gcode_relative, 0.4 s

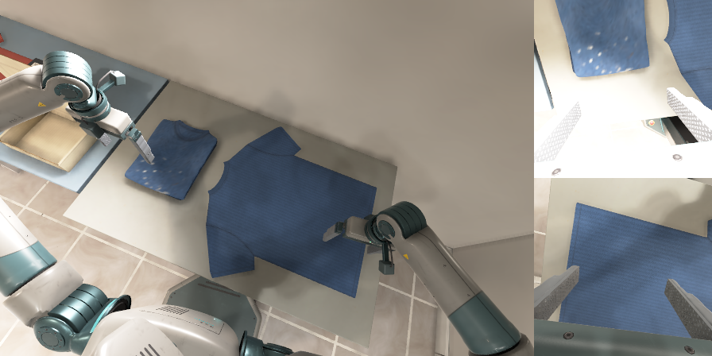R 428 -387 271, 0 0 -100, 1 100 0, 128. L 488 309 357, 0 0 -100, -10 -99 0, 128. Base. Camera 228 -108 983, 43 2 -90, 26 -96 10

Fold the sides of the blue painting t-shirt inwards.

T1 G91 G1 X-7.5 Y-11.6 Z-2.2 A0.0 B0.1 C-7.3 S117.8
T2 G91 G1 X-15.1 Y-27.3 Z-11.3 A0.0 B0.0 C7.2 S117.9
